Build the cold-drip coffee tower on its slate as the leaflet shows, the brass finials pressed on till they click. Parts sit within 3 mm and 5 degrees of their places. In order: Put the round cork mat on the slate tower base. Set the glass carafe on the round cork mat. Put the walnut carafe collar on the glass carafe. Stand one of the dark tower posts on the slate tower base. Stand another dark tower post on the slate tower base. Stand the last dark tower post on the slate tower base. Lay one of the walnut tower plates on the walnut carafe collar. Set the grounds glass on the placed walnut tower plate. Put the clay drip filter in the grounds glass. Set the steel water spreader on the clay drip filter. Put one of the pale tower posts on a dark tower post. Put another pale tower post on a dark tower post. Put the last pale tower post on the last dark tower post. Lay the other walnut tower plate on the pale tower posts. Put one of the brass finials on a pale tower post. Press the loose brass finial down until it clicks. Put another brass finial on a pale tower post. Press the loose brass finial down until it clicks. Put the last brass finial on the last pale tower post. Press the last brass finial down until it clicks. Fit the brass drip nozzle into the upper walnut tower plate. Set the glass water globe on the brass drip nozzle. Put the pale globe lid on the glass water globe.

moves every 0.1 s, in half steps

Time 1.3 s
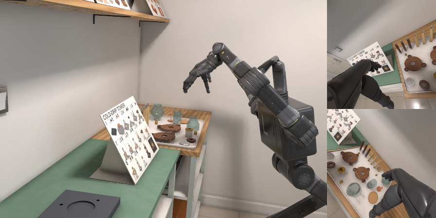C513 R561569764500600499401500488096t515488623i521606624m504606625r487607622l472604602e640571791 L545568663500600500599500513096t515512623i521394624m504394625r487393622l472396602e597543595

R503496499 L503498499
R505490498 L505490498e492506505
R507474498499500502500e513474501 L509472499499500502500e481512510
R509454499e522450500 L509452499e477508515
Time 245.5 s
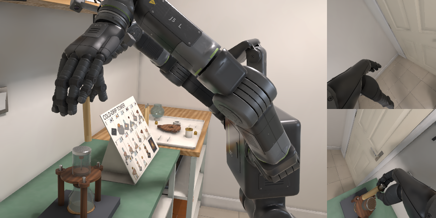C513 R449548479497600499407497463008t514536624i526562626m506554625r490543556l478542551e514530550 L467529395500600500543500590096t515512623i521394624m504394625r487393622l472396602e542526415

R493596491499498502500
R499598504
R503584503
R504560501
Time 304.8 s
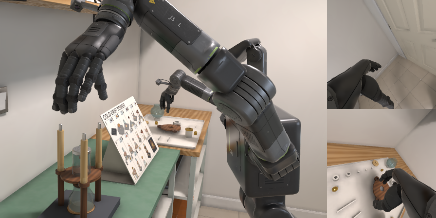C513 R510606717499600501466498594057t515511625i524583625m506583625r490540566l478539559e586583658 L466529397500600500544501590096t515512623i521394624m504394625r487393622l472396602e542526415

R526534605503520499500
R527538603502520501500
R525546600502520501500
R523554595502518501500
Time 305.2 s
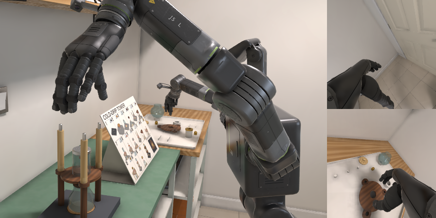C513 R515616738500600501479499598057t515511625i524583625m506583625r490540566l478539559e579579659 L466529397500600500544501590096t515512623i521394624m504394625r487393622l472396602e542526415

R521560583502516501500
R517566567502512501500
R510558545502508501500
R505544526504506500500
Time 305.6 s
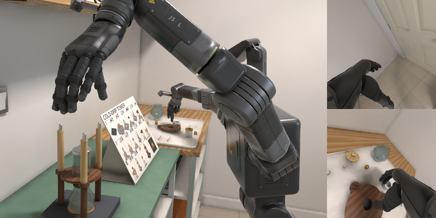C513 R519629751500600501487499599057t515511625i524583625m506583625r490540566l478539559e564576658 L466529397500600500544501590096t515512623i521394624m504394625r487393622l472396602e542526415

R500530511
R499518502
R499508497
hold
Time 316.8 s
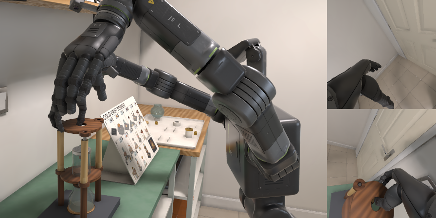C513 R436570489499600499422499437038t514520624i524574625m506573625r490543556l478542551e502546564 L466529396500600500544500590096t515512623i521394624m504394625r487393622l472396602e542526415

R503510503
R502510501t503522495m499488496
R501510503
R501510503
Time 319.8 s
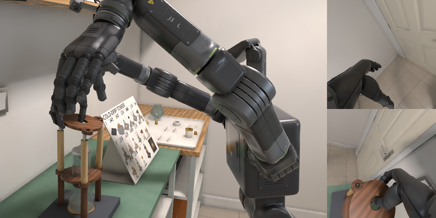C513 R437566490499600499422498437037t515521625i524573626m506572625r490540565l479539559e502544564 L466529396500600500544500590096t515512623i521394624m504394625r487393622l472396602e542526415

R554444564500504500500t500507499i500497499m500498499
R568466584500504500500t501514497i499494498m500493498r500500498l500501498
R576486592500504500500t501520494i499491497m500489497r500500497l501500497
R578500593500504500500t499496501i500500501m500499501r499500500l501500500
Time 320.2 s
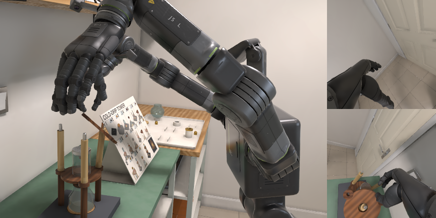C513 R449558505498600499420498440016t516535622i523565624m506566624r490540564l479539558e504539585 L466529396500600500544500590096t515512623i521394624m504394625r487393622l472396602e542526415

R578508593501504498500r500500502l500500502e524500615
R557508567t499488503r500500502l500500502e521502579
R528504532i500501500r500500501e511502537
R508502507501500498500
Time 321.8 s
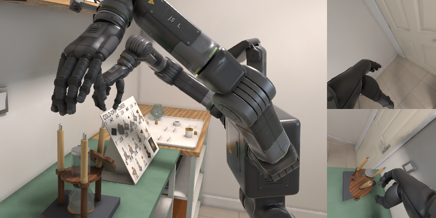C513 R459560520493600504422497437029t515525624i523569626m506569625r490540566l479539559e509539603 L466529396500600500544500590096t515512623i521394624m504394625r487393622l472396602e542526415

R493512529523480524500
R492512531523478524500
R493514529523478524500
R493516529523478524500
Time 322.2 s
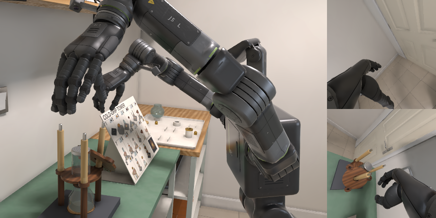C513 R456563526475595518433496425029t515525624i523569626m506569625r490540566l479539559e510540607 L466529396500600500544500590096t515512623i521394624m504394625r487393622l472396602e542526415

R493516529523478524500
R492514531523478524500
R492514531523478524500
R492516531523480524500e513506528
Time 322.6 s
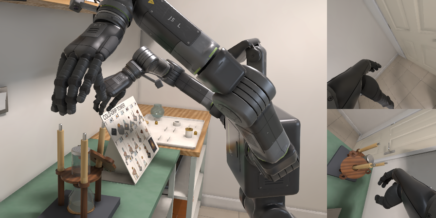C513 R453566532455585527446499416029t515525624i523569626m506569625r490540566l479539559e511542612 L466529396500600500544500590096t515512623i521394624m504394625r487393622l472396602e542526415

R492516531522478526500
R492516531524478527500
R495520528525480525500
R499526525525482523500
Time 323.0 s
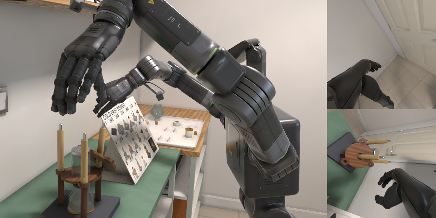C513 R451570538437570533459506409029t515525624i523569626m506569625r490540566l479539559e514544618 L466529396500600500544500590096t515512623i521394624m504394625r487393622l472396602e542526415

R505532521525482523500
R511538517527482525500
R518546514527486524500
R524554509529488524500
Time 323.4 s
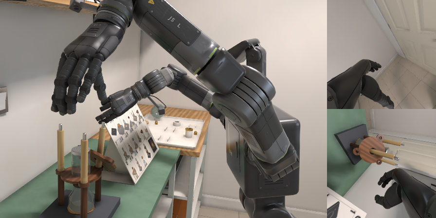C513 R452577542422552536468517407029t515525624i523569626m506569625r490540566l479539559e515548623 L466529396500600500544500590096t515512623i521394624m504394625r487393622l472396602e542526415

R532564502529490524500e490514494
R538570496529492524500e481514482
R546578492532494523500e470520467
R549582489532496523500e459526452
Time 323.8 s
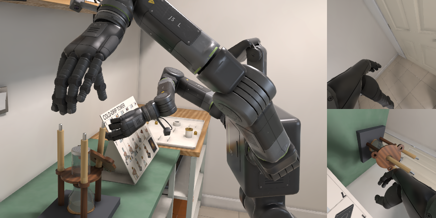C513 R458591541413529540470532410029t515525624i523569626m506569625r490540566l479539559e511551620 L466529396500600500544500590096t515512623i521394624m504394625r487393622l472396602e542526414

R550584487531496525500e456530438
R550582487531496525500
R550580487529496524500
R549578485530496522500
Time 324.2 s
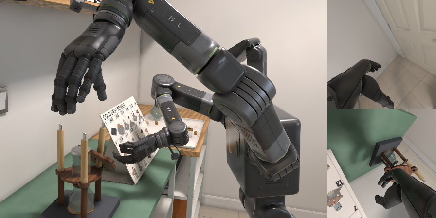C513 R468607538409505541466545418029t515525624i523569626m506569625r490540566l479539559e502559606 L466529396500600500544500590096t515512623i521394624m504394625r487393622l472396602e542526414

R542566475532492523500
R533550466531490525500
R524530454529488524500e480544413
R517516445530488522500e488552433
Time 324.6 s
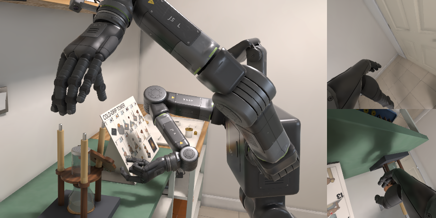C513 R475617531408481533462556426029t515525624i523569626m506569625r490540566l479539559e496569587 L466529396500600500544500590096t515512623i521394624m504394625r487393622l472396602e542526415

R511502440529486520500e493548452
R506492436529486520500e497546463
R501490436527484519500e500538468
R501486436525484518500e503536471
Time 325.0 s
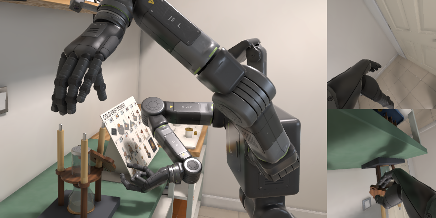C513 R476616517409463518460565435029t515525624i523569626m506569625r490540566l479539559e495579578 L466529396500600500544500590096t515512623i521394624m504394625r487393622l472396602e542526415

R501490447522488515500e502528479
R503490460516490513500e501524486
R502494477510494508500e501520496
R502496490505496504500e501516503
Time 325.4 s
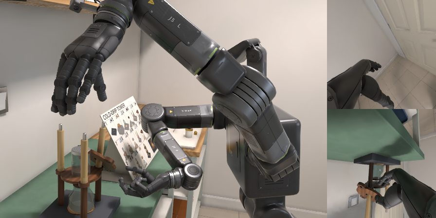C513 R476615507412453507459569440029t515525624i523569626m506569625r490540566l479539559e495584575 L466529396500600500544500590096t515512623i521394624m504394625r487393622l472396602e542526415

Re501506503
R502498501
hold
R502498501
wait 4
R500498500
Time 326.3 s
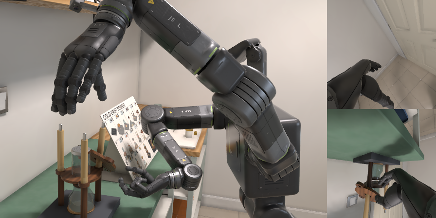C513 R476614507412453506459569441029t515525624i523569626m506569625r490540566l479539559e495585575 L466529396500600500544500590096t515512623i521394624m504394625r487393622l472396602e542526415

hold
hold
hold
R503498503
hold
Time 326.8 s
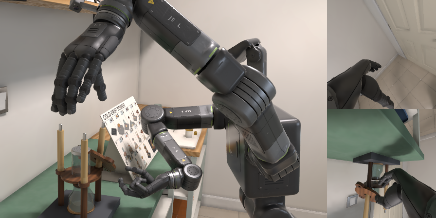C513 R476614507412453506459569441029t515525624i523569626m506569625r490540566l479539559e495585575 L466529396500600500544500590096t515512623i521394624m504394625r487393622l472396602e542526415

hold
hold
R495494502e501504509
R486490503e500506517
R479486505e499506523
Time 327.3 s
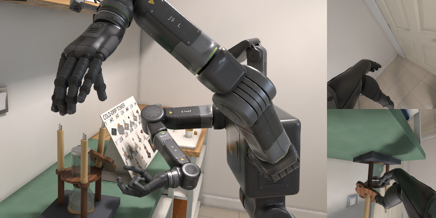C513 R474613507412453506459569441029t515525624i523569626m506569625r490540566l479539559e495586577 L466529396500600500544500590096t515512623i521394624m504394625r487393622l472396602e542526415

R477484504e499502523
R477484504e501502524
R477484504500498500500e503506525
R479486505e502506522
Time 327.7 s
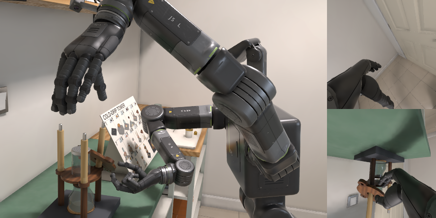C513 R469610507412453506459569441029t515525624i523569626m506569625r490540566l479539559e495586582 L466529396500600500544500590096t515512623i521394624m504394625r487393622l472396602e542526415

R480486503e502504518
R487490501
R493492502
R499496502
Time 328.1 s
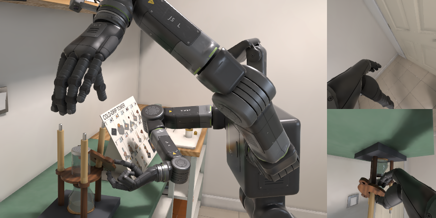C513 R466609507412453506459569441029t515525624i523569626m506569625r490540566l479539559e496587585 L466529396500600500544500590096t515512623i521394624m504394625r487393622l472396602e542526415

hold
hold
Rt500506500i500495500m500495500
hold
Rt500506500i500494500m500494500
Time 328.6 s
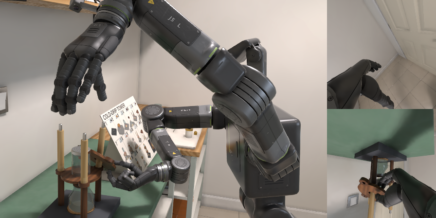C513 R466609507412453506459569441020t515530624i523564626m506564626r490540566l479539559e496586585 L466529396500600500544500590096t515512623i521394624m504394625r487393622l472396602e542526415

Rt500505500i500494500m500494500
Rt500504500i500494500m500495500
Rt500504500i500494500m500494500
Rt500505500i500494500m500494500
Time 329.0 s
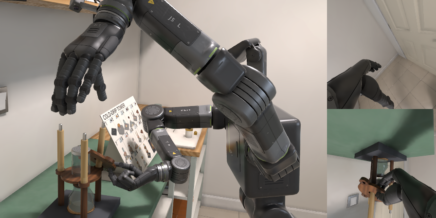C513 R466609507412453506459569441008t515535625i524557626m506557626r490540566l479539559e496586585 L466529396500600500544500590096t515512623i521394624m504394625r487393622l472396602e542526415

Rt500505500i500494500m500494500
Rt500500499i500499500m500494500
Rt501509497i499495498m500496498
Rt502518493i498491496m500494495r500500497l500500498
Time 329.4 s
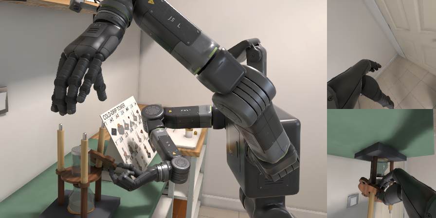C513 R466609507412453505459569441004t515535624i524555626m506554626r490540566l479539559e496587585 L466529396500600500544500590096t515512623i521394624m504394625r487393622l472396602e542526415

Rt502525490i498489495m499491494
Rr500500497l501500497
Ri497489495m499490495r500500497
Rl501501498
Ri497488495r500500497l500500498
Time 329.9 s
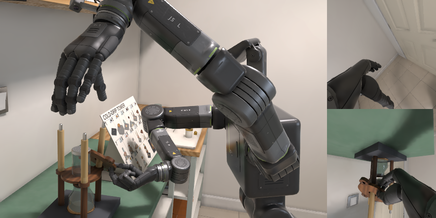C513 R466609507412453505459569441003t515537624i523555625m505554625r490540561l479540555e496586585 L466529396500600500544500590096t515512623i521394624m504394625r487393622l472396602e542526415

hold
Rt503522491r500501497l500500498
hold
Rr500501498l500501498
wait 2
Rr499501499l500501499
R503496503
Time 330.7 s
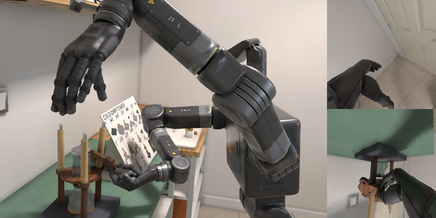C513 R466609507412453505459569441003t515537624i523555625m505554625r490542557l478541552e496586585 L466529396500600500544500590096t515512623i521394624m504394625r487393622l472396602e542526415

R503494503
R503490503r500502499l500501499
R503488503
R503488503
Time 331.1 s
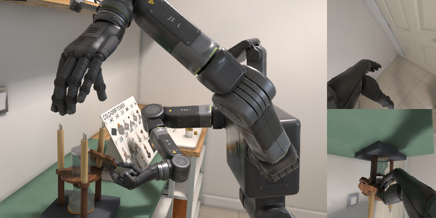C513 R466608508412453505459569441003t515537624i523555625m506554625r490543556l478542551e496586585 L466529396500600500544500590096t515512623i521394624m504394625r487393622l472396602e542526415

R501490503
R501492503
R501494503
hold
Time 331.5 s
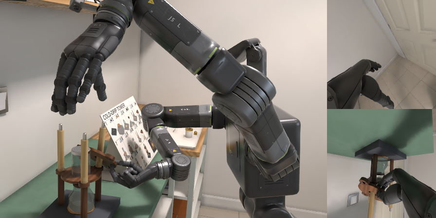C513 R466607508412453505459569441003t515537624i523555625m506554625r490543556l478542551e496585585 L466529396500600500544500590096t515512623i521394624m504394625r487393622l472396602e542526415

hold
Rt503526489i497486494m500488493
R503494503t504532484i497483492m499485491
R503492503t504533484
R503490503
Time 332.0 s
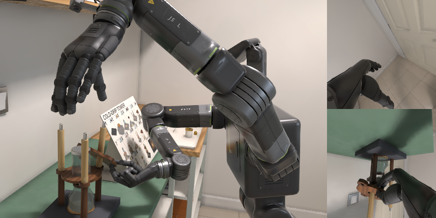C513 R466606508412453505459569441002t516537624i529552624m510555625r490543556l478542551e496585586 L466529396500600500544500590096t515512623i521394624m504394625r487393622l472396602e542526415

R503488503t504534483i491487494m495484491
R503486503
R503486503
R503488503t505534483i497484493
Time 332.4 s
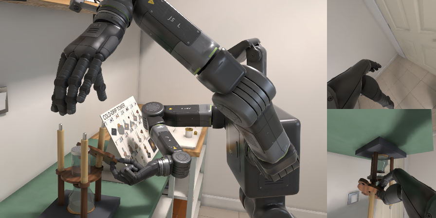C513 R467604508412453505459569441002t515537624i522554625m509554625r490543556l478542551e495584586 L466529396500600500544500590096t515512623i521394624m504394625r487393622l472396602e542526415

hold
R501494503
hold
hold
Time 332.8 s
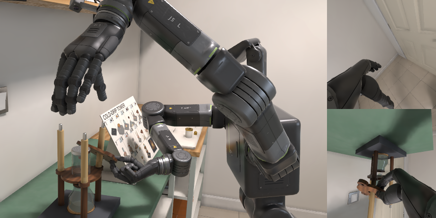C513 R467603508412453505459569441002t516537624i525553625m509555625r490543556l478542551e495583586 L466529396500600500544500590096t515512623i521394624m504394625r487393622l472396602e542526415

hold
R502496501
R502492501501500498500t506534483i495485493m495483490
R503486503
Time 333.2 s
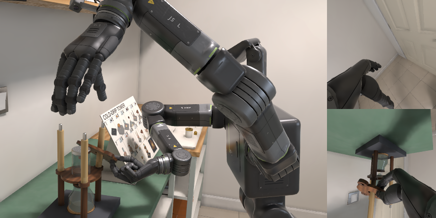C513 R467602508411454505460570441002t516537624i524553625m509555625r490543556l478542551e495583586 L466529396500600500544500590096t515512623i521394624m504394625r487393622l472396602e542526415

R503484503503500499500
R501484503505500498500
R502486501505500498500
R502488501505500498500
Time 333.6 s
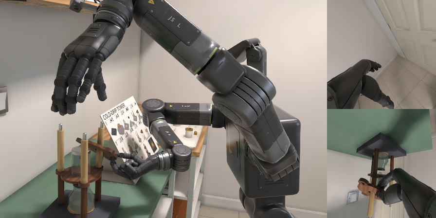C513 R467600508411455504461572443002t516537624i523554625m508554625r490543556l478542551e495581587 L466529396500600500544500590096t515512623i521394624m504394625r487393622l472396602e542526415

R504490501506500496500
R503488503504500495500
R501488503504500495500
R501490503505500498500
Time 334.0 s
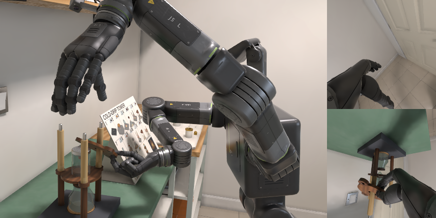C513 R467598508409458502464576446002t516537624i523554625m508554625r490543556l478542551e495579587 L466529396500600500544500590096t515512623i521394624m504394625r487393622l472396602e542526415

R502490501505500498500
R504490501506500496500
R502490501506500496500
R501490503506500496500
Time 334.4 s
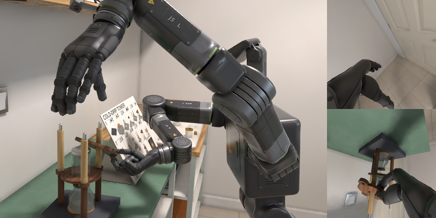C513 R467597508408461500466579449002t516537624i523554625m508554625r490543556l478542551e495576587 L466529396500600500544500590096t515512623i521394624m504394625r487393622l472396602e542526415

R501490503505500498500
R503488503505500498500
R503490503506500496500
R501490503506500496500
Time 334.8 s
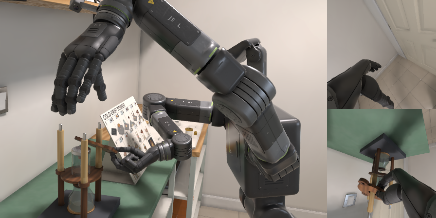C513 R467596508407463498468582453002t516537624i523554625m508554625r490543556l478542551e495574588 L466529396500600500544500590096t515512623i521394624m504394625r487393622l472396602e542526415

R502490501505500498500
R502490501503502497500
R502490501504502495500i497485494m496483490
R501490503506500496500
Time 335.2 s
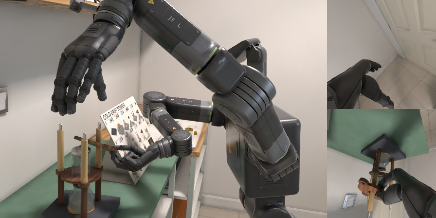C513 R467594508406466498470585456002t516537624i524554626m508554625r490543556l478542551e495572587 L466529396500600500544500590096t515512623i521394624m504394625r487393622l472396602e542526415

R503490503
R503494503503500499500
hold
hold
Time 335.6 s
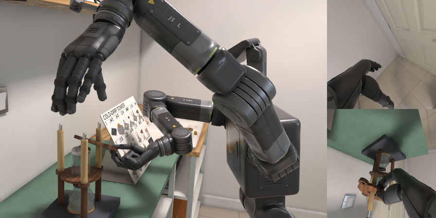C513 R467594508406467497471586457002t516537624i524554626m508554625r490543556l478542551e495571587 L466529396500600500544500590096t515512623i521394624m504394625r487393622l472396602e542526415

R501494503503500499500
R501492503
R503490503505500498500
R503490503508500495500
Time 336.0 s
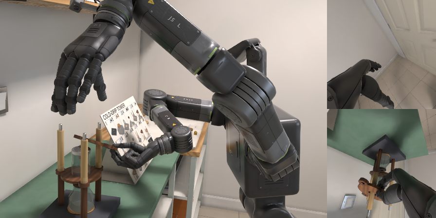C513 R467593508405469496473588460002t516537624i524554626m508554625r490543556l478542551e496570588 L466529396500600500544500590096t515512623i521394624m504394625r487393622l472396602e542526415

R503488503508500495500
R503488503508500495500
R502488505508500497500
R502488505508500497500
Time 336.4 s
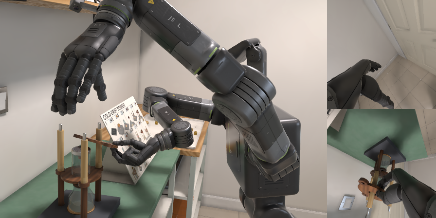C513 R467591508404472494476591465002t516537624i524554626m508554625r490543556l478542551e496567588 L466529396500600500544500590096t515512623i521394624m504394625r487393622l472396602e542526415

R501488503507500494500
R501488503507500494500
R503488503508502495500
R503488503508502497500
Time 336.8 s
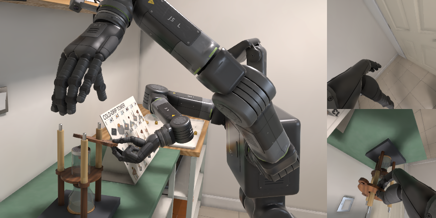C513 R467589508403477493480594471002t516537624i524554626m508554625r490543556l478542551e496565588 L466529396500600500544500590096t515512623i521394624m504394625r487393622l472396602e542526415

R503488503508500497500
R503486503508500495500
R503484503508500495500
R501482503508500495500
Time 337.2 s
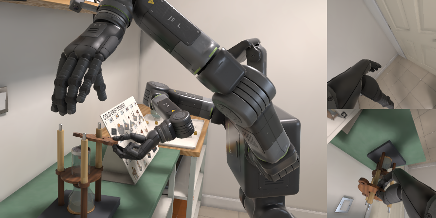C513 R467587509402481492483596476002t516537624i524554626m508554625r490543556l478542551e497562587 L466529396500600500544500590096t515512623i521394624m504394625r487393622l472396602e542526415

R501484503510500495500
R503482503511500494500
R503482503511500494500
R503480503509500493500
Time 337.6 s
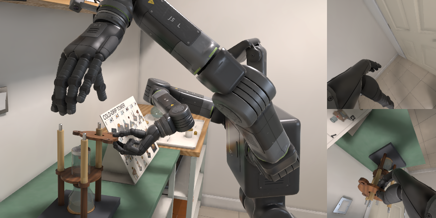C513 R467584509401486490488598484002t516537624i524554626m508554625r490543556l478542551e497558587 L466529396500600500544500590096t515512623i521394624m504394625r487393622l472396602e542526415

R501482503510500495500e505474498
R503482503510500495500e506474496
R503482503511500494500e505482493
R503478503509500493500
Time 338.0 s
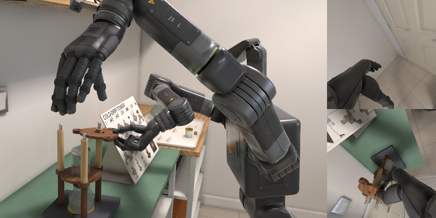C513 R467581509401492489492599492002t516537624i524554626m508554625r490543556l478542551e498554586 L466529396500600500544500590096t515512623i521394624m504394625r487393622l472396602e542526415

R501474503508500495500
R501472503508500497500
R502468501505502498500
R502468501505502498500
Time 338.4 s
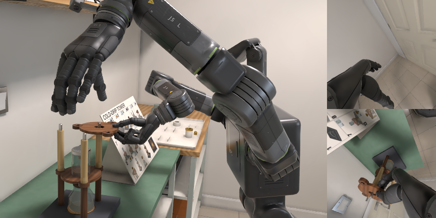C513 R467575509401495489495600496002t516537624i524554626m508554625r490543556l478542551e499550585 L466529396500600500544500590096t515512623i521394624m504394625r487393622l472396602e542526415

R501466503
R501466503503500499500
R501466503
R501466498
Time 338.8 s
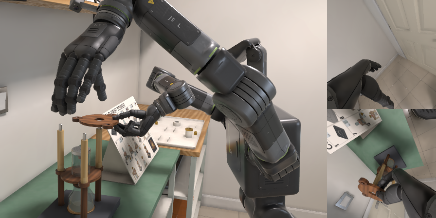C513 R467569509401496489496600498002t516537624i524554626m508554625r490543556l478542551e501547585 L466529396500600500544500590096t515512623i521394624m504394625r487393622l472396602e542526415

R494474489500506500500
R485486477500510500500
R482494469499512502500
R481498467499510502500
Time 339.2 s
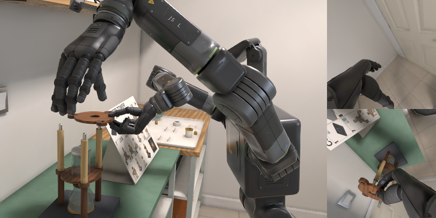C513 R464567504400496496496600499002t516537624i524554626m508554625r490543556l478542551e501545579 L466529396500600500544500590096t515512623i521394624m504394625r487393622l472396602e542526415

R482498469499510502500
R482498469500512500500
R482498469500512500500
R482500469499512502500e512486453
